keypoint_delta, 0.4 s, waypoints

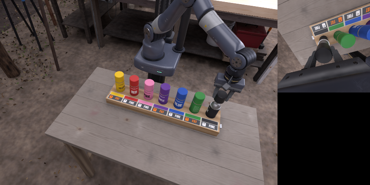R 401 632 532, -1 100 0, -93 -1 36, 48. Base. Camera 820, 1 75 66, 100 -2 0

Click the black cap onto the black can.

R500528499496500503504500500 B499500500
